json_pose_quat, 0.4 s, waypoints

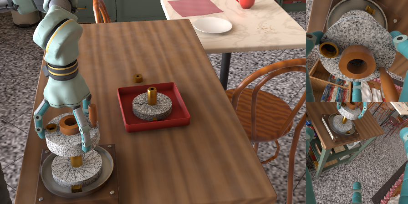R 382 -359 1126, 49 78 -39, 85 -52 1, 142, tips 0 -82 147, 71 41 147, -71 41 147. L 511 -38 1017, 0 0 -100, 27 96 0, 112, tips 0 65 147, 56 -32 147, -55 -32 147. Base. Camera 789 -715 1589, -11 81 -57, 99 14 0
{"right": {"position": [0.382, -0.359, 1.126], "rotation": [0.265, -0.727, -0.409, -0.483], "gripper": 0.142, "thumb": [0.000, -0.082, 0.147], "index": [0.071, 0.041, 0.147], "middle": [-0.071, 0.041, 0.147]}, "left": {"position": [0.511, -0.038, 1.017], "rotation": [0.000, -0.137, -0.991, 0.000], "gripper": 0.112, "thumb": [0.000, 0.065, 0.147], "index": [0.056, -0.032, 0.147], "middle": [-0.055, -0.032, 0.147]}, "base": [0.000, 0.000, 0.000]}

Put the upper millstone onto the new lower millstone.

{"right": {"position": [0.382, -0.360, 1.126]}, "left": {"position": [0.510, -0.039, 0.991], "rotation": [0.001, -0.141, -0.990, -0.001], "gripper": 0.098, "thumb": [0.000, 0.027, 0.143], "index": [0.007, -0.003, 0.136], "middle": [-0.007, -0.007, 0.137]}}
